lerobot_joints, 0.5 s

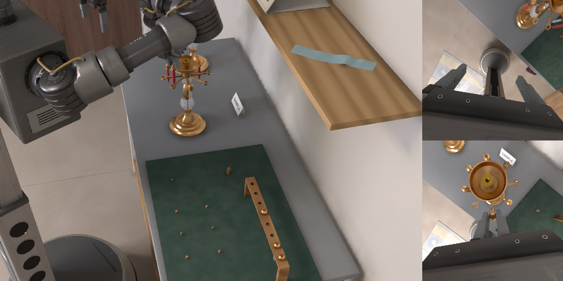R joints 109 19 -104 114 -70 -6 -18, 525 -87 341, 31 13 -94, 40 -92 0, 17. L joints 134 20 -101 130 -65 35 -157, 368 122 465, 0 0 -100, 0 -100 0, 110. Torso joints 863. Base. Camera -323 -1255 1312, 49 56 -68, 76 -65 1
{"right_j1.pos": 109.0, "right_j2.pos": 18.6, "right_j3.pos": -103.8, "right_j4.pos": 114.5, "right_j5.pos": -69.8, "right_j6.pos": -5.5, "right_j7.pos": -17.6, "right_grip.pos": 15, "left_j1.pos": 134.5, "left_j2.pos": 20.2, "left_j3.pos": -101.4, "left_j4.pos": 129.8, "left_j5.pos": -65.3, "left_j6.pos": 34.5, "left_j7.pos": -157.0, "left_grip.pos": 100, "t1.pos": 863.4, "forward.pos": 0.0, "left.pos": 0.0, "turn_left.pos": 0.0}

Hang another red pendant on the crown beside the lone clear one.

{"right_j1.pos": 110.5, "right_j2.pos": 16.6, "right_j3.pos": -105.1, "right_j4.pos": 113.7, "right_j5.pos": -68.1, "right_j6.pos": -4.7, "right_j7.pos": -16.5, "right_grip.pos": 0, "left_j1.pos": 134.5, "left_j2.pos": 20.4, "left_j3.pos": -101.4, "left_j4.pos": 129.9, "left_j5.pos": -65.3, "left_j6.pos": 34.6, "left_j7.pos": -157.1, "left_grip.pos": 100, "t1.pos": 862.4, "forward.pos": 0.0, "left.pos": 0.0, "turn_left.pos": 0.0}
